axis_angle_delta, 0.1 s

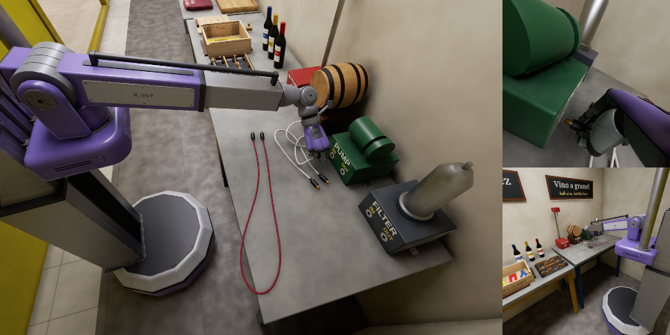R 770 -220 864, 22 -10 -97, -13 -99 7, 11, tips 16 34 122, 23 61 123, 6 59 123, -8 29 64, -17 31 57. Base. Camera 326 -634 1522, 21 55 -80, 94 -34 1

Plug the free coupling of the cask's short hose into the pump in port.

position: 0.9 -0.1 0.0; rotation: -0.61 -0.77 0.16 0.1; gripper: 0.0; thumb: 0.0 1.1 -0.3; index: -0.1 -0.4 -0.1; middle: 0.1 -0.6 -0.2; ring: 0.0 0.0 -0.1; little: 0.0 0.0 0.1
base: 0.0 0.0 0.0
